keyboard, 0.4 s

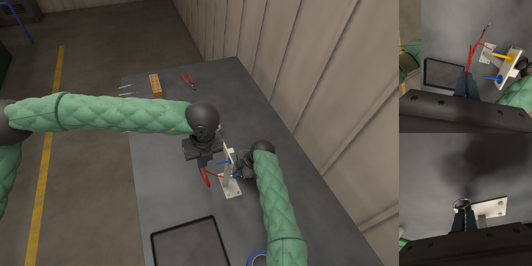R 146 895 482, -38 92 3, 16 10 -98, 4. L 3 628 380, 0 100 0, 95 0 30, 4. Camera 916, -1 78 62, 100 1 0

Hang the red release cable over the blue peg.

R> x4 L> d2 r4 e1 x4
